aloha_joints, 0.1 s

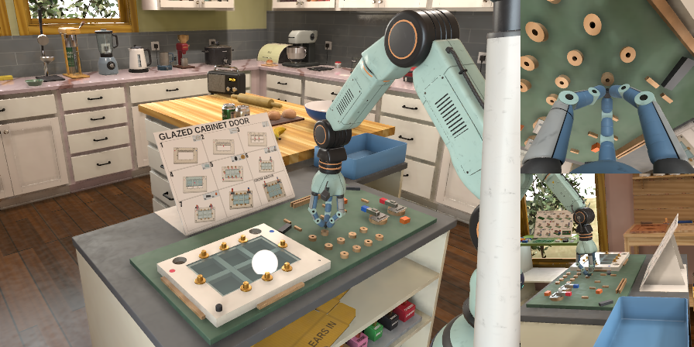R joints 11 28 105 3 39 -19, 465 -95 46, 1 0 -100, 100 10 1, 8, tips 0 -11 146, 10 6 146, -11 6 146. Torso joints 274. Base. Camera -227 728 586, 71 -60 -35, -64 -77 0
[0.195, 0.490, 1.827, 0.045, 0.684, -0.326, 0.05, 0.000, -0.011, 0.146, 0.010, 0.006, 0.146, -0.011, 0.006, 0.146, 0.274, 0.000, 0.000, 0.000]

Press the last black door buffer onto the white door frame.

[0.193, 0.442, 1.827, 0.042, 0.732, -0.294, 0.00, 0.000, -0.004, 0.142, -0.001, 0.000, 0.140, -0.001, 0.000, 0.140, 0.274, 0.000, 0.000, 0.000]
